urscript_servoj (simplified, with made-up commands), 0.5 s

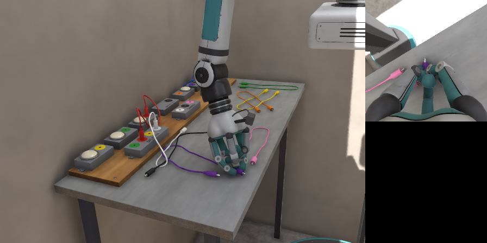R joints -39 59 113 55 29 -20, 297 322 17, -36 21 -91, 93 13 -34, 22, tips 0 20 116, -5 5 131, 9 12 147, 15 -15 88, -15 -5 147. Torso joints 884. Base. Camera 78 1074 473, 41 -83 -38, -91 -42 -5
servoj([-0.6841, 1.0251, 1.9678, 0.9642, 0.4998, -0.3427])
rq_move(220)
set_thumb([0.000, 0.020, 0.116])
set_index([-0.005, 0.005, 0.131])
set_middle([0.009, 0.012, 0.147])
set_ring([0.015, -0.015, 0.088])
set_little([-0.015, -0.005, 0.147])
set_torso([0.884])
set_base([0.000, 0.000, 0.0000])

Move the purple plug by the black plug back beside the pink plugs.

servoj([-0.6881, 0.9589, 2.0031, 0.9092, 0.5101, -0.2821])
rq_move(210)
set_thumb([0.000, 0.026, 0.107])
set_index([-0.014, 0.004, 0.121])
set_middle([0.010, 0.015, 0.146])
set_ring([0.012, -0.017, 0.093])
set_little([-0.016, -0.005, 0.146])
